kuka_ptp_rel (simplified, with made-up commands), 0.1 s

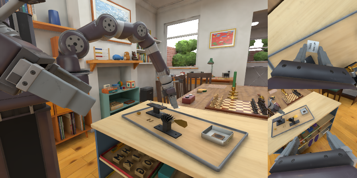R joints -20 -1 44 119 123 41 21, 372 52 277, 36 70 -62, 88 -47 -3, 94. L joints 71 59 20 67 29 20 123, 271 691 72, 25 21 -95, 65 -76 0, 39. Torso joints 747. Base. Camera 586 -56 326, -64 74 -18, 76 65 -3

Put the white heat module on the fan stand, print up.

L: PTP_REL {A1 2.38, A2 -1.90, A3 0.32, A4 0.09, A5 0.11, A6 4.21, A7 -8.53}
L: GRIP(34.4)
